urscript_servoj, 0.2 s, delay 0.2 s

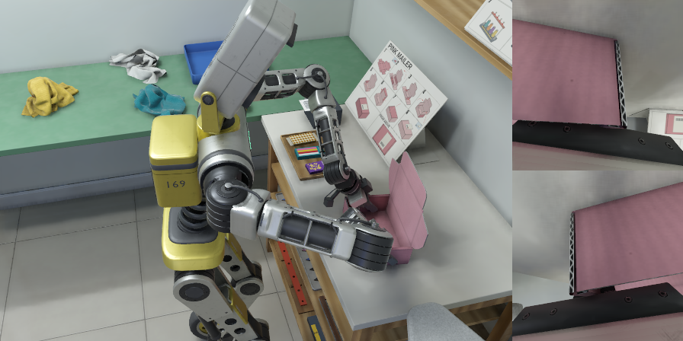R joints 88 27 -127 105 -151 60 -69, 498 -117 26, 64 0 -77, 1 100 0, 9. L joints 85 22 -124 102 31 -66 105, 500 97 24, 65 7 -76, 1 99 11, 21. Torso joints 427. Base. Camera 33 -965 1121, 7 75 -66, 100 -9 0
servoj([1.5291, 0.4690, -2.2170, 1.8339, -2.6420, 1.0406, -1.2095]) # right
rq_move(234) # right
servoj([1.4805, 0.3808, -2.1570, 1.7730, 0.5478, -1.1571, 1.8322]) # left
rq_move(207) # left
set_torso([0.427])
set_base([0.000, 0.000, 0.0000])

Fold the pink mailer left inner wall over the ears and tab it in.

servoj([1.5444, 0.4816, -2.2185, 1.8707, -2.6540, 1.0609, -1.2062]) # right
rq_move(204) # right
servoj([1.4830, 0.4134, -2.1361, 1.8002, 0.5383, -1.1388, 1.8499]) # left
set_torso([0.425])
set_base([0.000, 0.000, -0.0004])
